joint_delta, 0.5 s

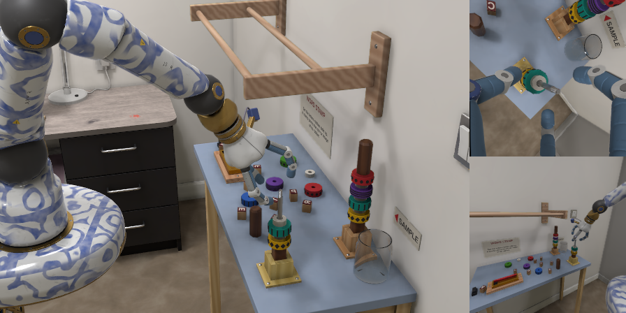R joints 55 30 72 125 -67 23 113, 541 71 226, 51 18 -84, 60 -78 20, 67, tips 0 -41 146, 36 21 146, -36 21 147. Torso joints 533. Base. Camera 492 -912 799, -2 89 -46, 100 2 -1

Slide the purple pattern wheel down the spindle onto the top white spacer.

R306465279550399267630501t500500500i500500500m500500500 B500500500
